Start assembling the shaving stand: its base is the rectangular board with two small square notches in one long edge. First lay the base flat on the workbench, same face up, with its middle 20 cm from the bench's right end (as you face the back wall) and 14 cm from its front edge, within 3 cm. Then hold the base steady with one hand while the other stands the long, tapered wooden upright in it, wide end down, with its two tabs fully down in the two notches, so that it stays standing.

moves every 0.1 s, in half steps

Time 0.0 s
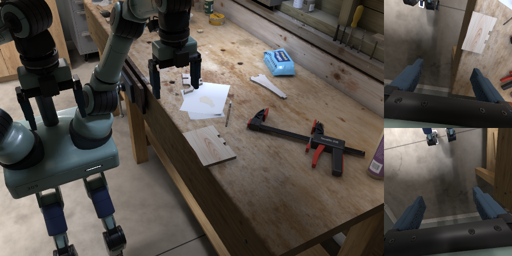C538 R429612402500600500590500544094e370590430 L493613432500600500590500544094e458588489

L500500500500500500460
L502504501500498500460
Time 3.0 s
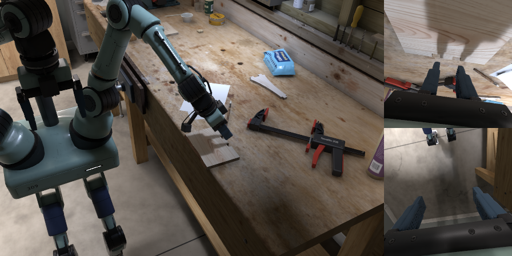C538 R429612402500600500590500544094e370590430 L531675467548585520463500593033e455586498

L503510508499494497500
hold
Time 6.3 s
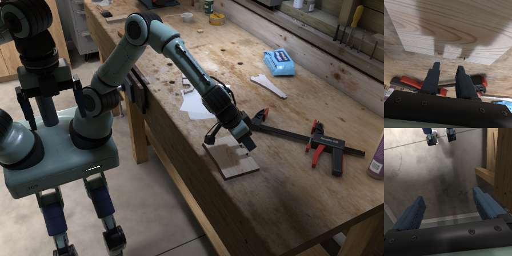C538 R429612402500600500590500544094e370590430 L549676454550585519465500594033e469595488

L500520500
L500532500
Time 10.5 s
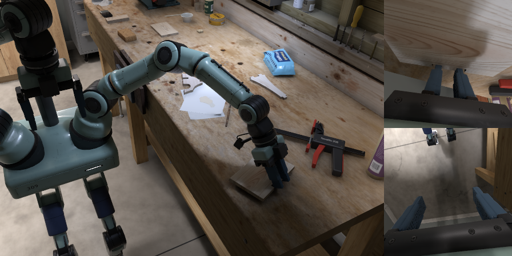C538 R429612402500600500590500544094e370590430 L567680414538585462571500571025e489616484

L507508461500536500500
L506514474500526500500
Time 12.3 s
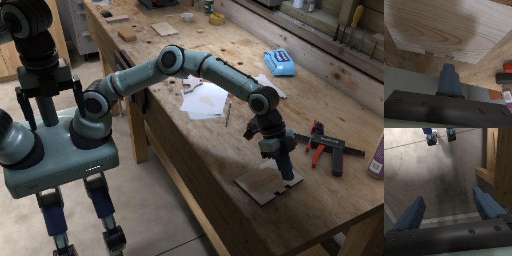C538 R429612402500600500590500544094e370590430 L572673416535584458577499563000e491618486

R506526505504508497500 L543480629498466495500
R513550511508514493500 L544490636498464495500
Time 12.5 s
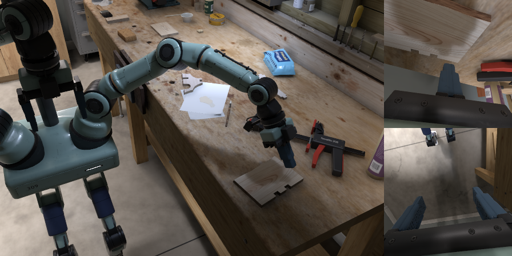C538 R429614402501600501591499542094e369590430 L575671427540583461571498570000e489614490

R517574515511520490460 L545494639498464495500
R525596521517528488460 L544498641496464494500
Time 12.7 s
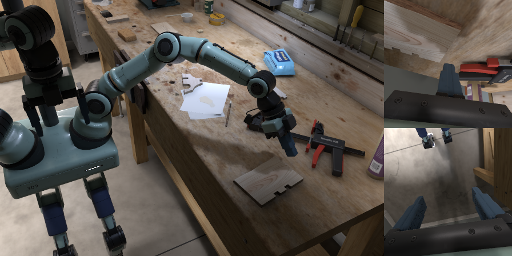C538 R431619403503600503593496538076e366589429 L579670438545582465563498577000e487611495

R533610524520534485460 L544498641499464493500
R541614526523538484460 L541500642499462493500e485484541
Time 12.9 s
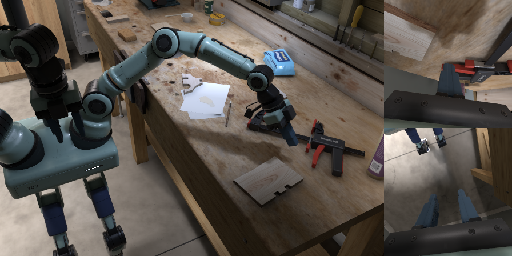C538 R433628405507599508595491529036e362588429 L582670450550581469555497583000e486609498

R547610527524540483464 L539500641499462493500
R551602527524540483500 L538500642496464494500
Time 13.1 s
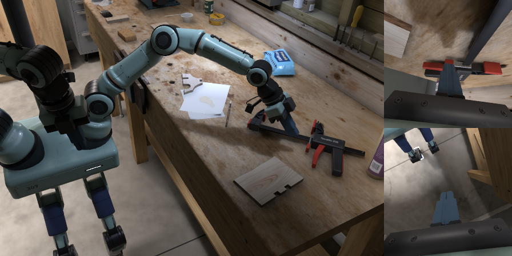C538 R437638407513598514597485517000e361588428 L586670461555580475546497589000e485608501

R556592527523540480500 L537500644496464494500
R560584527523540480500 L537498644498464495500
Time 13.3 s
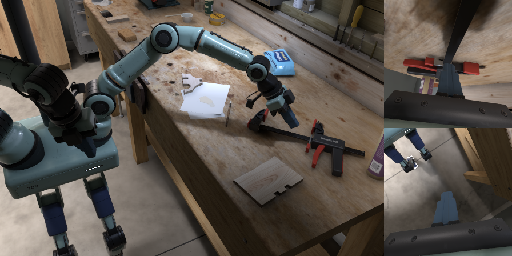C538 R441646409520596518598479505000e361589427 L589670473558579480536497593000e484608504

R566576525522540482500 L536498643499464493500
R568568524522540482500 L534498643499464493500
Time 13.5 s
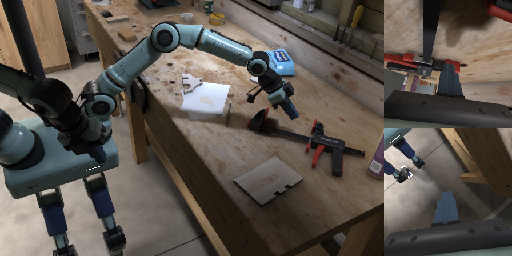C538 R446652411527594522596474492000e361589426 L592670485562578486526497596000e484608507

R571560523524540483500 L531500643498464495500
R574550522524540483500 L530500645496464494500
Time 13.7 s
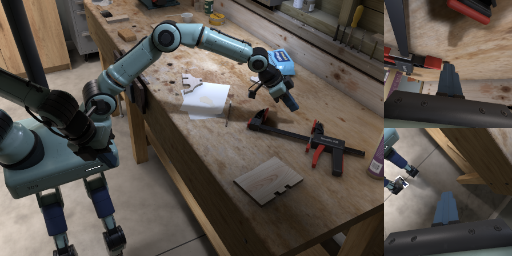C538 R452657413534591524593470480000e363590426 L595670496564576492516497599000e484609509

R579542520524540483500 L530502645496464494500
R582534519522540482500 L529504644499464493500
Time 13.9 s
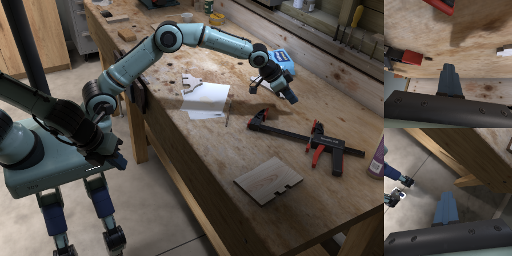C538 R458661415541587526589468467000e366591425 L597670508566575497506498600000e485611511

R583530517522540482500 L527508644499464493500
R584522518523540480500 L524518636498466495500
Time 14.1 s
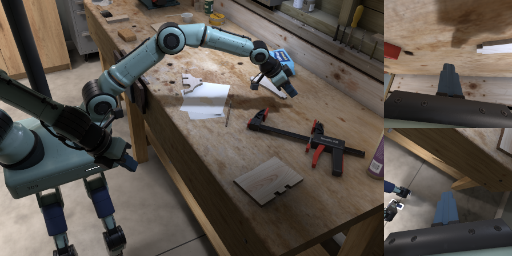C538 R465664417549583526583466455000e369593424 L600671520567574504496499600000e487613513

R585516516523540480500 L520528625498468495500
R588512515522540482500 L515532598498476495500
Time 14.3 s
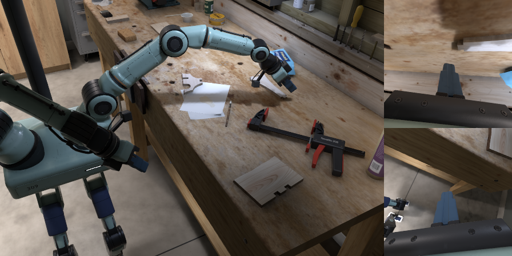C538 R472666418556579526575465444000e372594423 L602673531567573510486499599000e489617516

R590508512522540482500 L511528570500482496500
R592504511522540482500 L507516541
